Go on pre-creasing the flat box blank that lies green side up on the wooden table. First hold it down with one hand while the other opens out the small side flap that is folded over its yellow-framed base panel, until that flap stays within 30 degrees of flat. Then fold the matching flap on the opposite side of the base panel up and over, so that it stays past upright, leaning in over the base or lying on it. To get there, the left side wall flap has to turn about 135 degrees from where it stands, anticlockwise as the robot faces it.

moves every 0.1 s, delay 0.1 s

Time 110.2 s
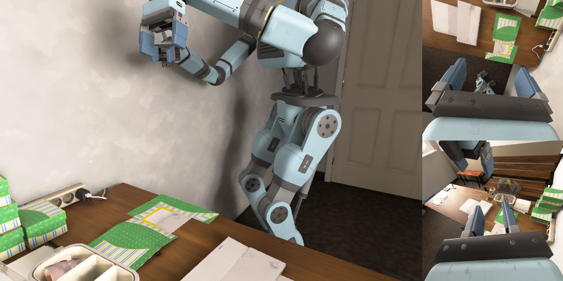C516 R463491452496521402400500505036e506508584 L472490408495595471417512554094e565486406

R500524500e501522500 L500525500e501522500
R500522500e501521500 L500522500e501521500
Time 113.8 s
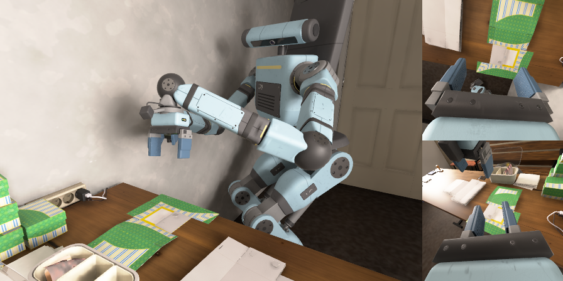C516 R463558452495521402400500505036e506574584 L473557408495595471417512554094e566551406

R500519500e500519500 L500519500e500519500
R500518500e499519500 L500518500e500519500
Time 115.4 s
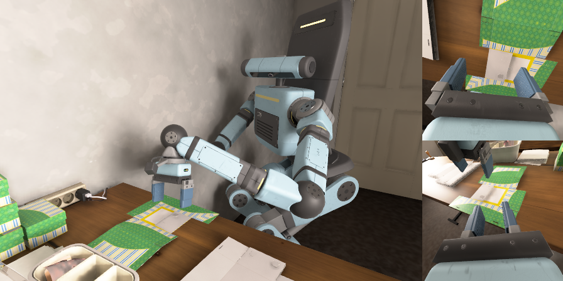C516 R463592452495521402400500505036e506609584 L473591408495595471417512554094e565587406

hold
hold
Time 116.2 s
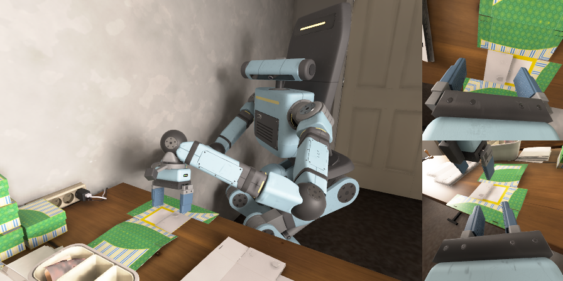C516 R463594451495521402400500505036e506611583 L472594408495595471417512554094e566588406

R498523487e495491495 L497526497e508494494
R499518494e499496497 L499518499e506495496
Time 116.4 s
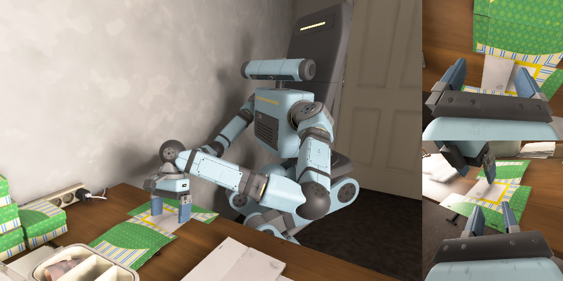C516 R463601445495521402400500505036e505608582 L471603406495595470417513554094e568586404

R500511499 L500511500e504495497
L500505500
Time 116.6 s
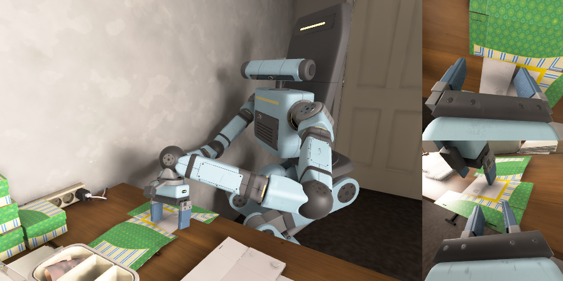C516 R462604444495521402400500505036e504607581 L471605406495595470417512554094e569585403

R499505500
L500504500
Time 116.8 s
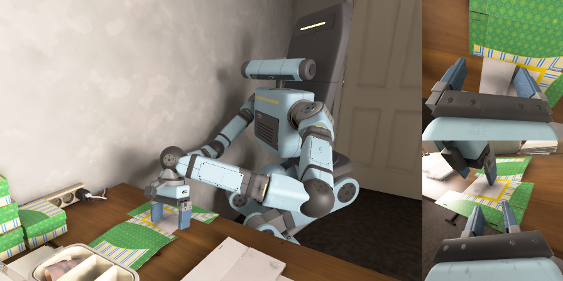C516 R463604445495520402400500505036e505607581 L471606406494595471416512554094e569584402

hold
hold
L503502498
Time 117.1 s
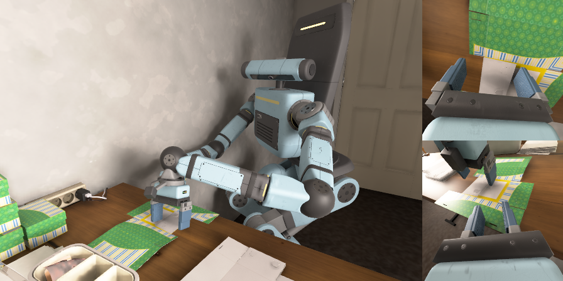C516 R463604444495520402400500505036e505607581 L471606406494595471416511554094e570584402

R499504500 L505501497499501499500
L505499496498501497500
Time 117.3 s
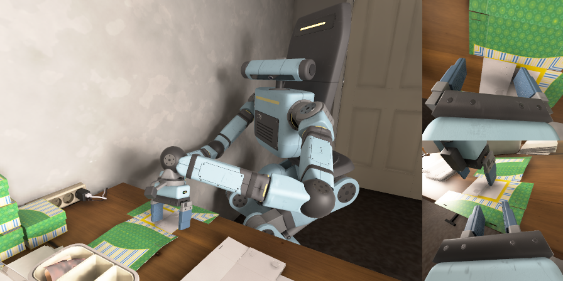C516 R463604444495520402400500505036e505607581 L471606406494595471416511554094e570584402

L503497497496500494500
L502494498495500492500e490490500
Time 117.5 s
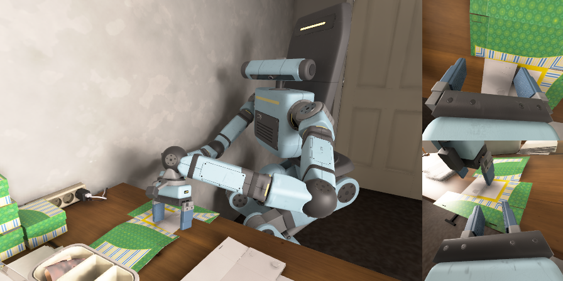C516 R463604444495520402400500505036e505607581 L473605405495595470417513554094e571584402

L503490498494500491500e490483498
L504487497494500491500e491480497
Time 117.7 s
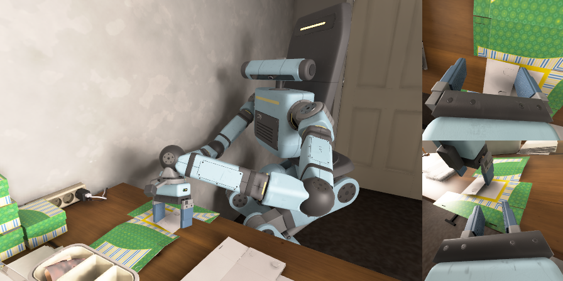C516 R463604444495520402400500505036e505607581 L473604405501594466418520554094e569582402

L504485496495500492500e493481497
L507484494e501479494
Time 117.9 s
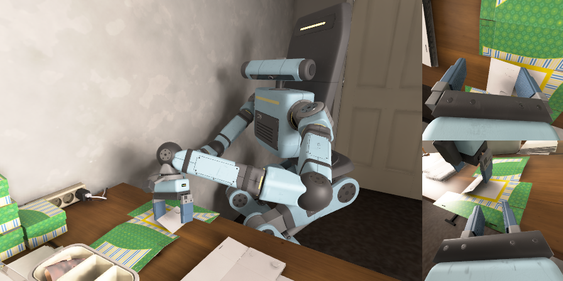C516 R463604444495520402400500505036e505607581 L474601405508592462420528552094e567577401

L512485491e512478490
L518488487501500501500e522477487
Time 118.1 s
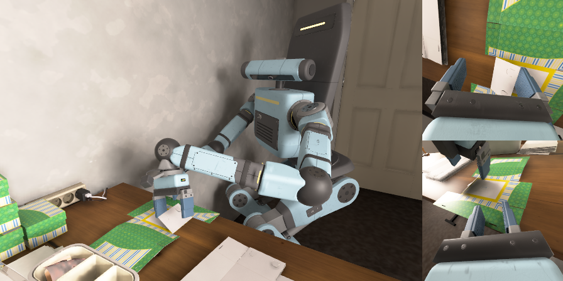C516 R463604444495520402400500505036e505607581 L475597403511591460421533552094e567573400

L522494485502500503500e528482487
L525504482503500504500e535490488
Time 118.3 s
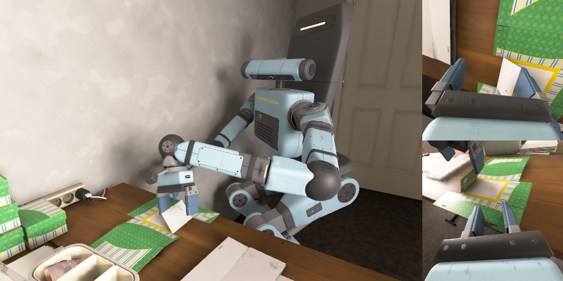C516 R463604444495520402400500505036e505607581 L479594401510591460421532552094e571568397

L526512482504500505500
L521517485504500505500
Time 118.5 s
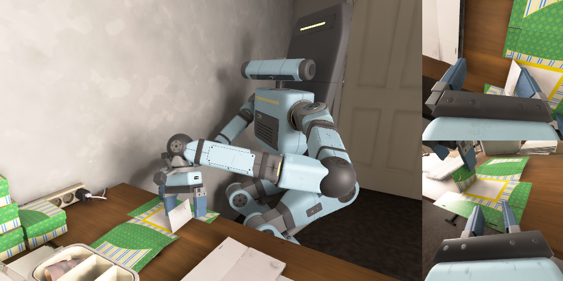C516 R463604444495520402400500505036e505607581 L485595397507592462420528552094e579565395

L516521489503500504500
L510520493
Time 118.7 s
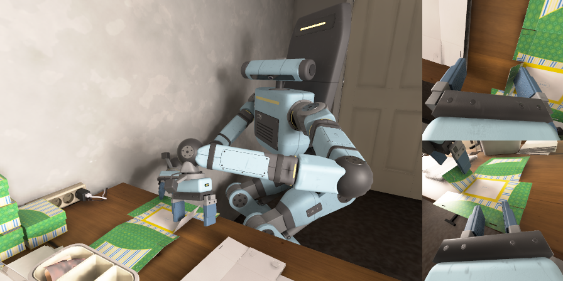C516 R463604445495520402400500505036e505607581 L490598394503594465419523553094e587564393

L505517496501500502500
L501511498
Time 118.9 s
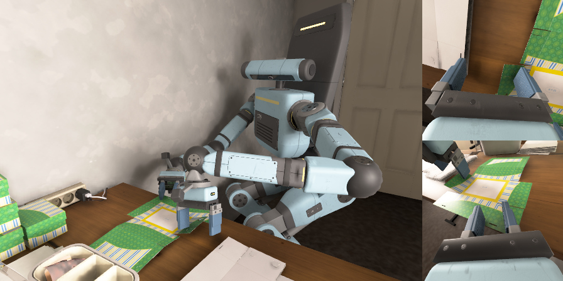C516 R463604444495520402400500505036e505607581 L493602392501594466418521553094e591564392

hold
hold
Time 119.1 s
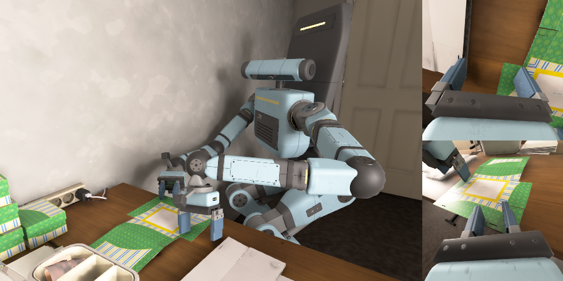C516 R463604444495520402400500505036e505607581 L493605392500594467418519554094e592564392

R499498500 L486495506501500501500
R502492500501499500506 L472489514503499504494
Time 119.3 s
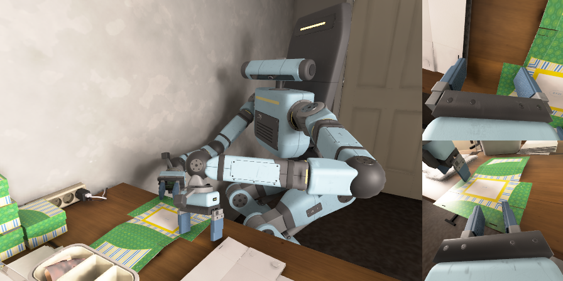C516 R463604444495520402400500505036e505607581 L493605392500594467418519554094e592564392

R514488502498496499500 L460491522504499506500
R529488504496494499512 L454497525504499507491
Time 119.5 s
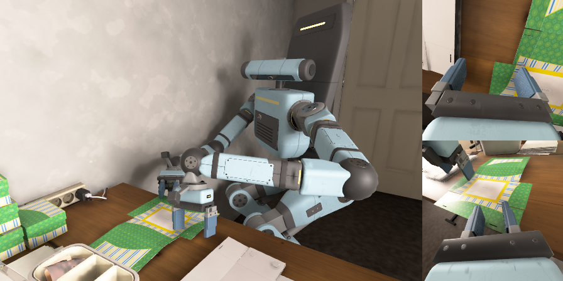C516 R463603444495521402400500505037e504606581 L487603395497595469417515554094e587566393

R539489505495492499500e505515511 L451507526504499507500
R545488506495490499508 L455514524504499506500
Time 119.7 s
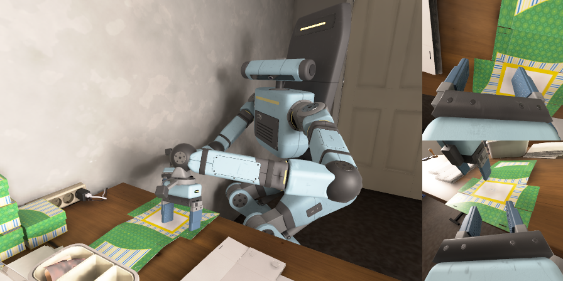C516 R467600445499518402400501502049e505609583 L480601399494596471416511553085e578569395

R547486507494489499500 L469515517503499505500
R548487508494488498508 L484513510501500503500
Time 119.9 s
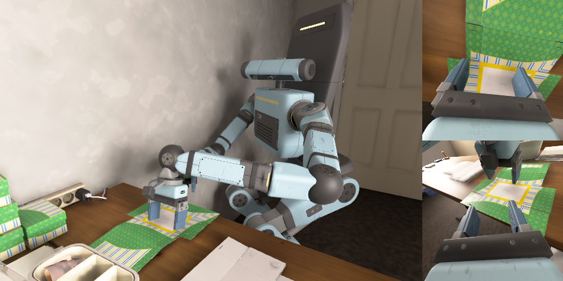C516 R479597447507514401400502493057e506613585 L466605405489596475415504553085e570572399

R548487510494488498500 L497508509500503501500
R548487511493489499508e511516507 L504504515500508501500
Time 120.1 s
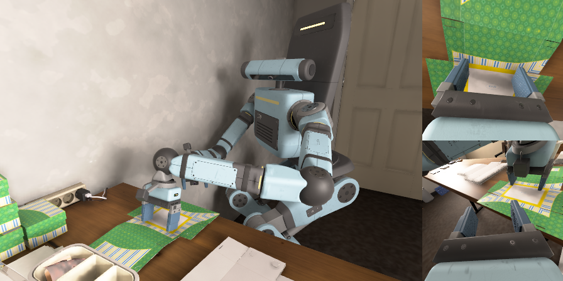C516 R490594449516509402401503484065e509617587 L462607408487596476415501552085e567574400

R547488511493489499500e511515507 L510504523500513500500
R547487511494489498508 L514504530500516499500
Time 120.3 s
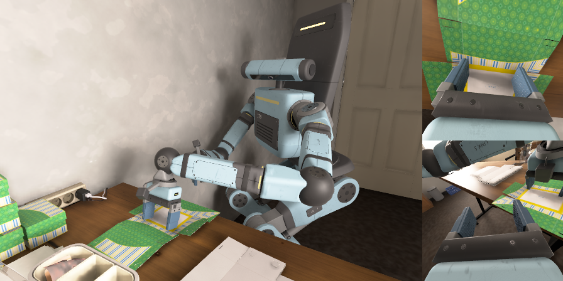C516 R500591452524504403403502476073e511620589 L463607411484596477418500557085e567574400

R547487513494489498500 L515504533500517499500
R546488514494489498508e509510506 L515504533500518499500
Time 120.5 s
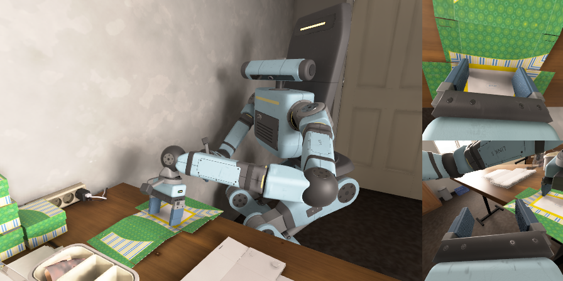C516 R511588454532499405405502468081e514623590 L466607417481596479425500566085e570574399

R546488514493488498500e499504510 L514504530500516499500
R544489515494489499505e496502509 L511503524500512499500
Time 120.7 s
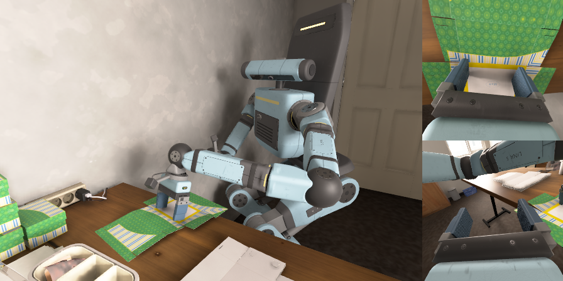C516 R521586458539495408408502461089e516626592 L469607425479596481435500576085e572574398

R538491514495491499500e502505506 L506497516500506497500
R529493511496492499500e501503504 L500491512500499495509
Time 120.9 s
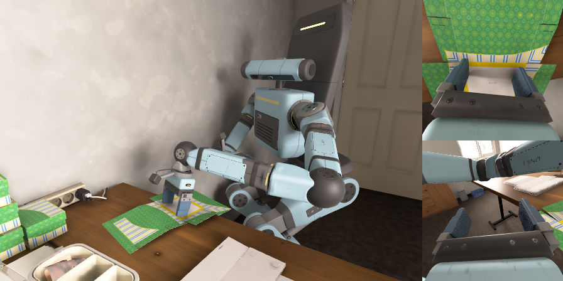C516 R529584460545491411411501455094e515626594 L470607429477596483440500580085e573574398

R515495505e498499502 L495490518500495492500
R504498501e499499500 L492493528500493490500
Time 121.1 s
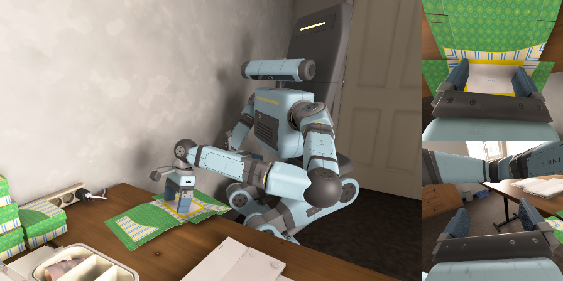C516 R538581464552487415415500448094e516627595 L471605433480597484442502581085e570574399

L490496536499491488500e457500520
R500500500 L489497540500490487500e455490521
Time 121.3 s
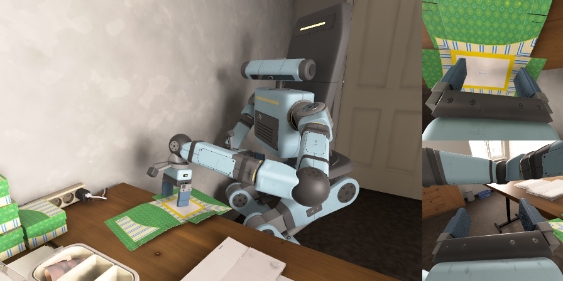C516 R539581464552487416415500447094e515627595 L469604439489598483438506578094e563575402

L490498535500492488500e461486519
L493499526500494491500e471486515
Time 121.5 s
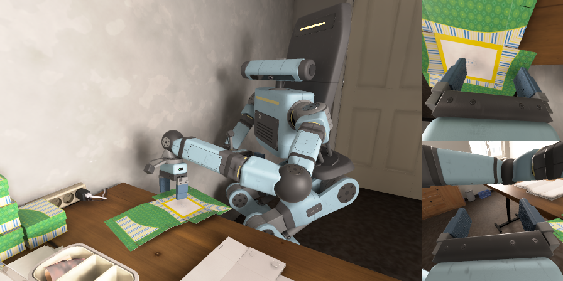C516 R539581464553486416415500447094e516627595 L467603448500598483433513573094e553573407

L496500515500496495500e484489508
L498500506e494491502
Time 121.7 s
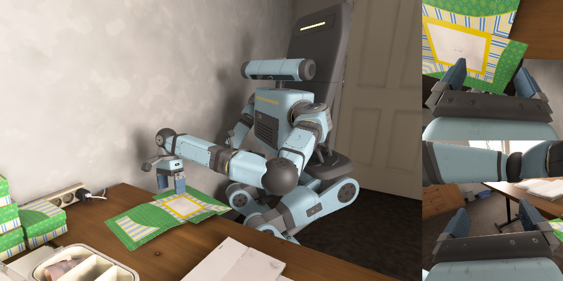C516 R539581464553486416415500447094e516627595 L465603454508598483431518570094e546570410

hold
hold
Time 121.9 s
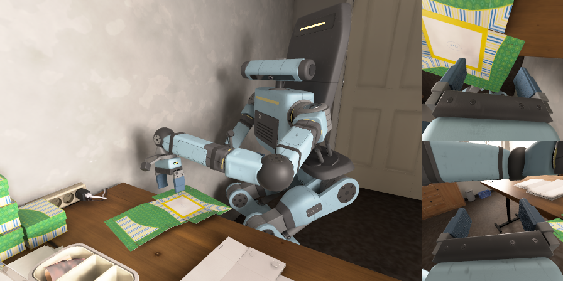C516 R539581464553486416415500447094e516627595 L464603455510598483430519569094e544568410

L500511499501501494500e496497502
L501520498502502490500e493495504
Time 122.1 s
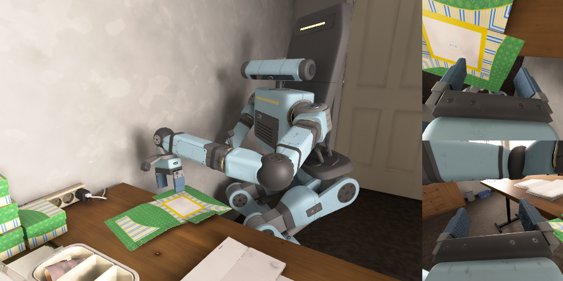C516 R539581464553486416415500447094e515627595 L464603455510598483430519569094e544568410

L502519496502501493500e498492500
L505514494501500498497e503490496
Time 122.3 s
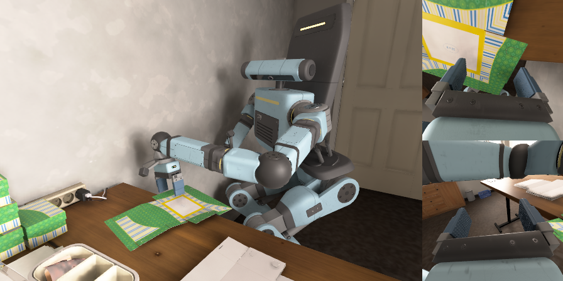C516 R539581464553486416415500447094e515627595 L464606455516597484432523570094e543567411

L505509495500500500496e505493495
L503505497
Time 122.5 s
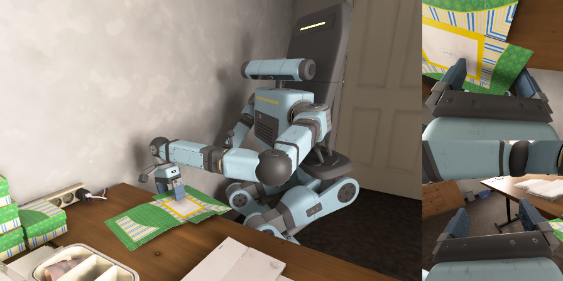C516 R539581464553486416415500447094e516627595 L466611454519597485433524570094e543564410

L501503498503500502497
L501501498506500504500
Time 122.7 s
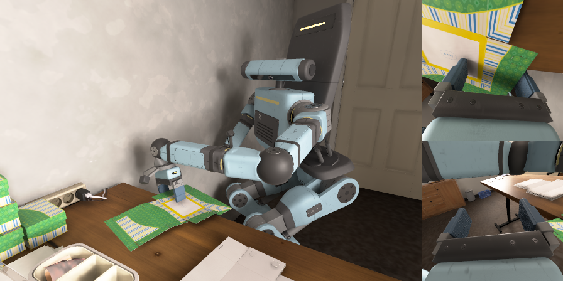C516 R539581464553486416415500447094e515627595 L466611453519597484433525570090e544563410

L501499498508500507497
L501498498511500510500
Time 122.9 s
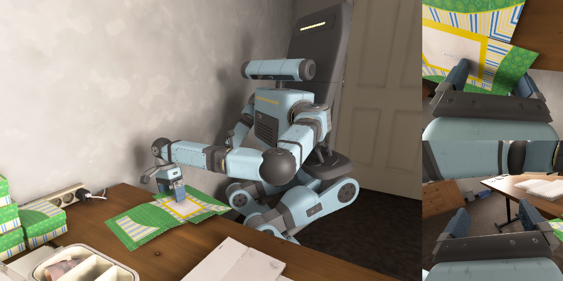C516 R539581464553486416415500447094e515627595 L466611453516598488433520571087e546564409

L502497498514500511497
L502496498514500512500
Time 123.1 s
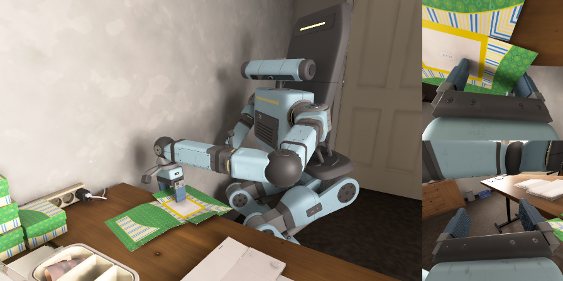C516 R539581464553486416415500447094e515627595 L466610453509599495432510572085e550564406

L502496498514500512497
L502496498513500511500
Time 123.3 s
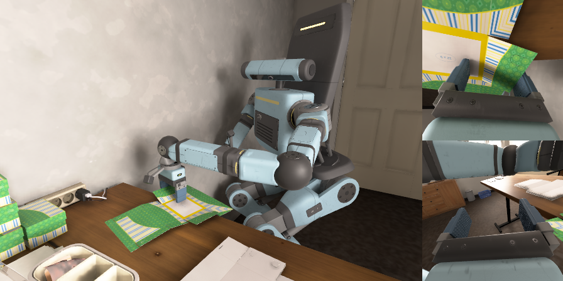C516 R539581464553486416415500447094e515627595 L467608452500600505432496573082e555565403

L502496498512500510497
L502497498511500510500
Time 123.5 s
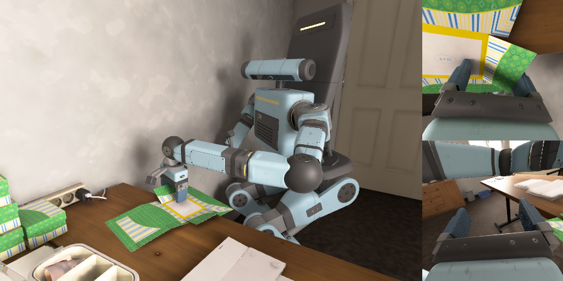C516 R539581464553486416415500447094e515627595 L467607452493599512432487572080e561565401

L502497497511499509497
L502498497511499509500
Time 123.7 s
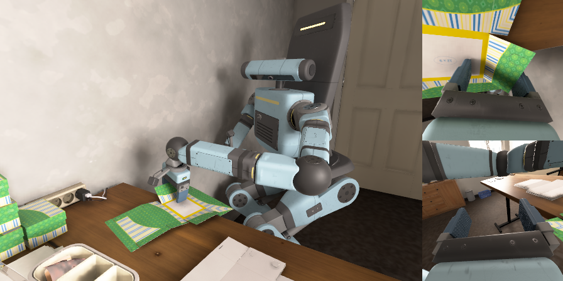C516 R539581464553486416415500447094e515627595 L467605452484596522434473570077e565566399

L502498497510500509497
L502499497510500508500
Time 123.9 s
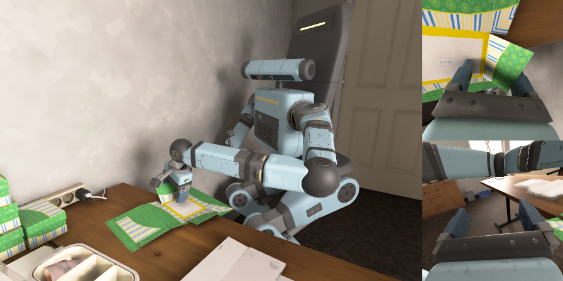C516 R539581464553486416415500447094e515627595 L468604451477593529436463568074e570567397

L502499498509500507497
L502500498508500507500
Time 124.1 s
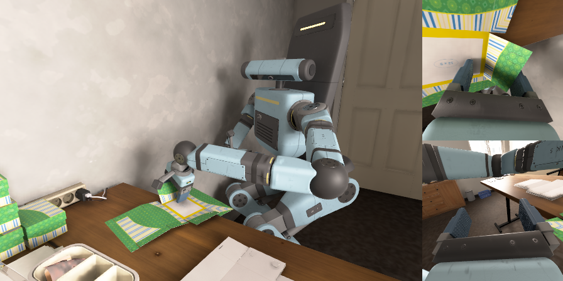C516 R539581464553486416415500447094e515627595 L468603451471589535439455565070e574567396

L502500498508500507497
L502500497507500506500
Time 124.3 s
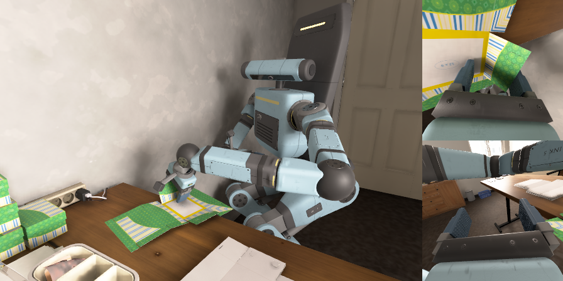C516 R539581464553486416415500447094e515627595 L469603450466585540442448562067e578567395

L502501498507500505497
L502501497506500505500
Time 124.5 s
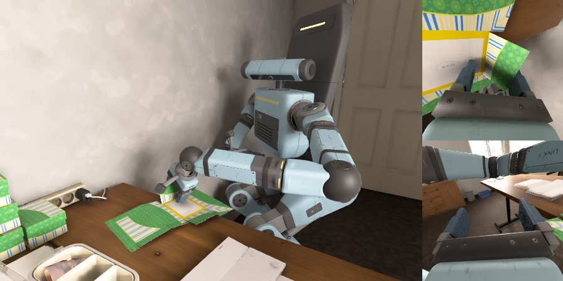C516 R539581464553486416415500447094e515627595 L469602450462581545445441559064e581568395

L502501498506500505497
L502501497505500504500
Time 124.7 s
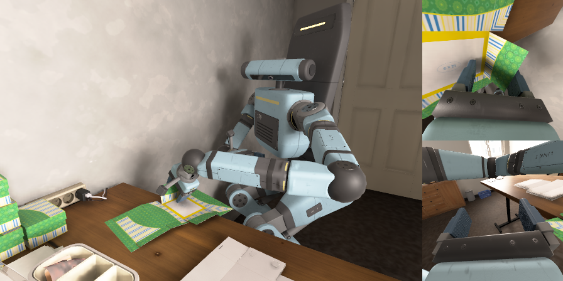C516 R539581464553486416415500447094e515627595 L470602449459577549447436556061e583568394

L502501498504500503497
L502502498504499503500
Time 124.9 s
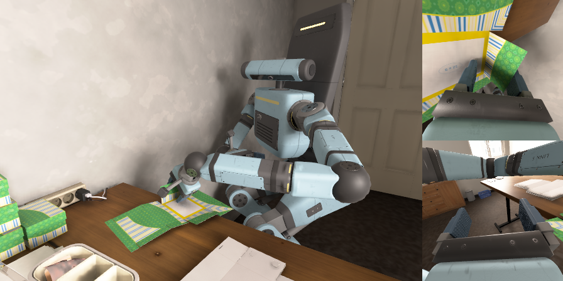C516 R539581464553486416415500447094e515627595 L470602449456574552450432554057e585568394

L501502498503500502497
L501501498501500501540
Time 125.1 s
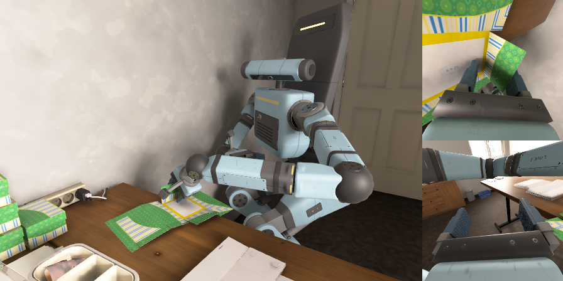C516 R539581464553486416415500447094e515627595 L470602449454571554451430552054e587568394

L498495497495499498500
L496488496490498494500
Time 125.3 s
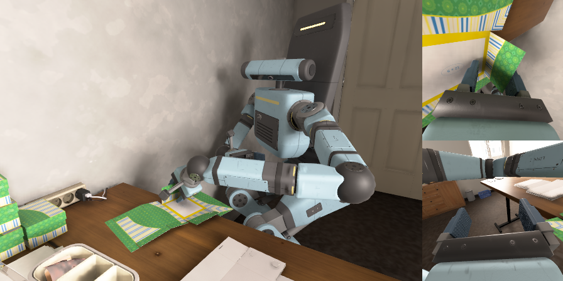C516 R539581464553486416415500447094e515627595 L471602448454570554452429551051e588568393

L495493495488498492500
L495500494487498493500
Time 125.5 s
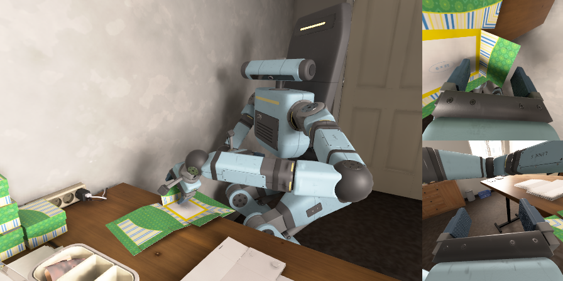C516 R539581464553486416415500447094e515627595 L470599447456576548448435555092e585567394

L495502494487497493500
L495502495487497493500
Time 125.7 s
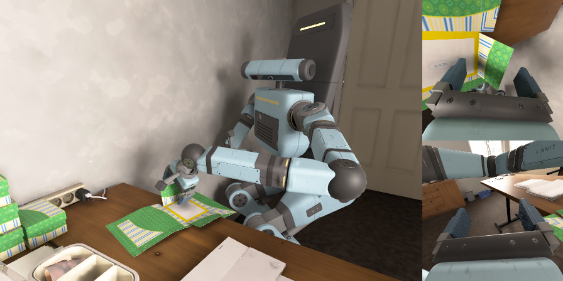C516 R539581464553486416415500447094e515627595 L469599446460582540444443561094e582566394

L495502495487498493500
L496502495488498493500
